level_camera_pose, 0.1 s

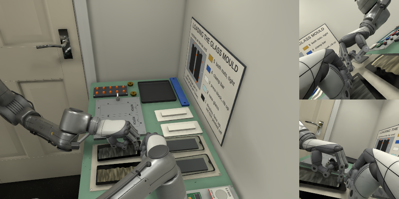R -10 585 524, -32 77 55, 11 -55 83, 0, tips 22 47 87, 19 51 134, 7 47 80, -11 44 72. L -38 604 543, 60 80 -5, -80 60 6, 0, tips 22 -47 87, 18 -57 133, 7 -47 81, -11 -44 72. Base. Camera 611, 1 58 81, 100 -2 0
R498646381468577555511445583000t500500500i500500500m500500500r500500500 L490651386560580495420560506000t500500500i500500500m500500500r500500500 B500500500

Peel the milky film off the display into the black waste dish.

Rt500501500i500501500 L490652386560580495420560506000i500503500m500500501
